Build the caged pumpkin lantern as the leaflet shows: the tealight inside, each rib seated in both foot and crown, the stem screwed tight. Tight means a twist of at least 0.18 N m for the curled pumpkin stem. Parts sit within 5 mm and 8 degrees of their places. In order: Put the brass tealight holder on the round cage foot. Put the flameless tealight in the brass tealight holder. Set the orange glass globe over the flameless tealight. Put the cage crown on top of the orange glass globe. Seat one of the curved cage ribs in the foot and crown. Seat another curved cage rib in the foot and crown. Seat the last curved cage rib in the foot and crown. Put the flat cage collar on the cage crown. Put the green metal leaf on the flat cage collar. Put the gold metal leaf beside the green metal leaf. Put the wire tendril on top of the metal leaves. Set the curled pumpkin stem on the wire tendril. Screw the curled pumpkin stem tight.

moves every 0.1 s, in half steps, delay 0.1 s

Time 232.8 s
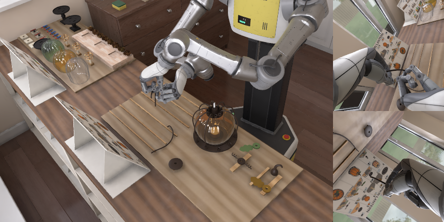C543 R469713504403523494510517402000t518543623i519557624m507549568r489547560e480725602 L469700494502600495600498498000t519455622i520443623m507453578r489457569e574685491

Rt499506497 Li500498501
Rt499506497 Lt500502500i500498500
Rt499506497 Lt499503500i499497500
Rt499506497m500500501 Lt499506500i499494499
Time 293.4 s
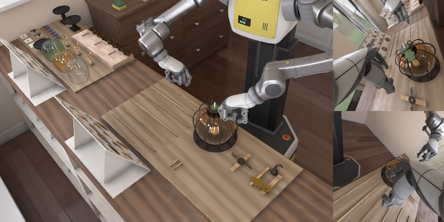C543 R492728540501600503589500454039t513513629i516589630m507547580r489544571e459709628 L543724468489599494595508470019t516474623i517424624m507453580r489457571e656650470

L560538428502514493500
L554542428502520493500e493530495
L547546429501528492500
L540550430501532492500
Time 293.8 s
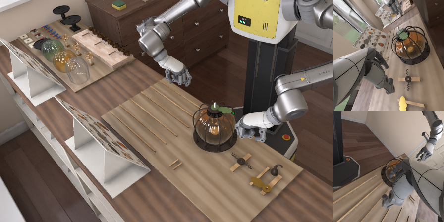C543 R493728540501600503589500454039t513513629i516589630m507547580r489544571e459708628 L556732452492600496592506461019t516474623i517424624m507453580r489457571e660655471

L534556429501534492500
L528562431501536492500
L525568437501536492500
L522570445498532491500
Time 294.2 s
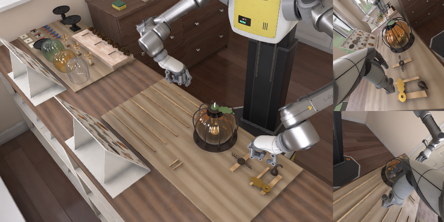C543 R493728540501600503589500454039t513513629i516589630m507547580r489544571e459708628 L564745436496600499579503439019t516474623i517424624m507453580r489457571e650667468

L515572456498526491500e398556503
L511564473498518494500e410546505
L505546488496510495500
L503528497496506495500
